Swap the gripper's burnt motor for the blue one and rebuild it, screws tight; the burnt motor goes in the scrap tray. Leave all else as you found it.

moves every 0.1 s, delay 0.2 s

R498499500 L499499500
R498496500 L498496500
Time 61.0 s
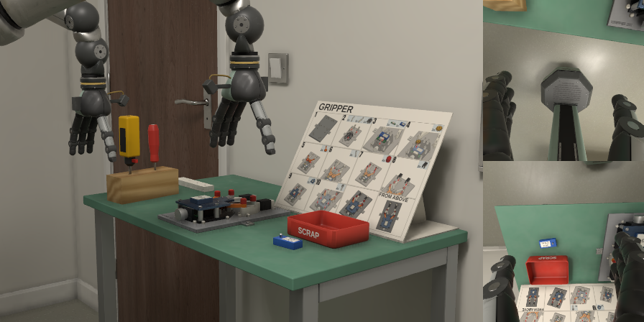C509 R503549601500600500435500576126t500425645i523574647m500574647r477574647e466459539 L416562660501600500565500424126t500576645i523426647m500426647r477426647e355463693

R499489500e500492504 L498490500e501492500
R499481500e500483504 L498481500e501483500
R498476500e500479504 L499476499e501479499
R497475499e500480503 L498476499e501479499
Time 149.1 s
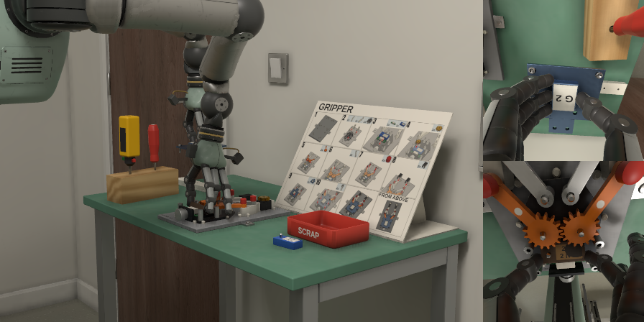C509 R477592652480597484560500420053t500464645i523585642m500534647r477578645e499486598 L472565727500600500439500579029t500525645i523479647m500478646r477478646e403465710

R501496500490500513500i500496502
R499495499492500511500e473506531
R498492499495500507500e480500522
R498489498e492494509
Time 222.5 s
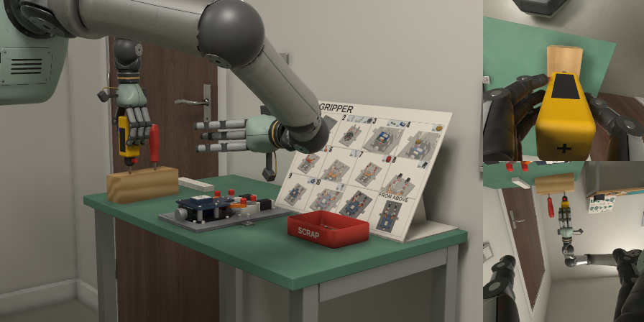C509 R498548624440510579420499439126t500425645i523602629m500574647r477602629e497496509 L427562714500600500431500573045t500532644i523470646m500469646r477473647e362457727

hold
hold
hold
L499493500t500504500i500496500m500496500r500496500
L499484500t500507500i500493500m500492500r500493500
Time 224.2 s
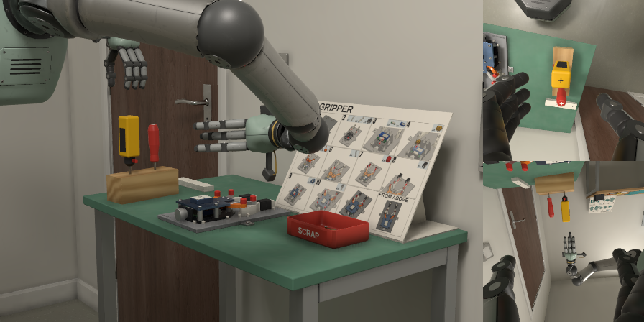C509 R498548624440510579420500439126t500425645i523602629m500574647r477602629e497496509 L424524711500600500431500573089t500554644i523447646m500447646r477447647e351437719

hold
hold
hold
hold
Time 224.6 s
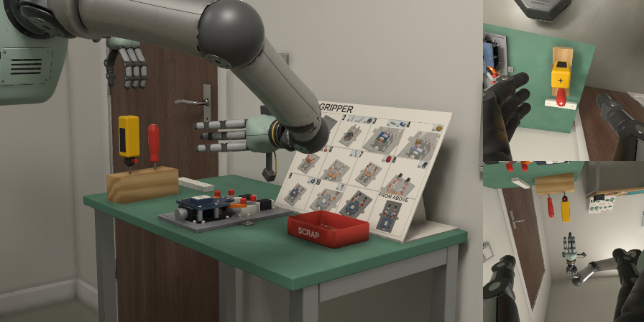C509 R498548624440510579420499439126t500425645i523602629m500574647r477602629e497496509 L424524711500600500431500573089t500554644i523447646m500447646r477447647e351437719

hold
hold
hold
hold
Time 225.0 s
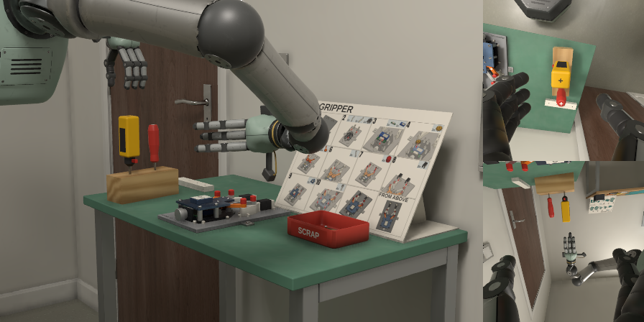C509 R498548624440510579420499439126t500425645i523602629m500574647r477602629e497496509 L424524711500600500431500573089t500554644i523447646m500447646r477447647e352437719

done
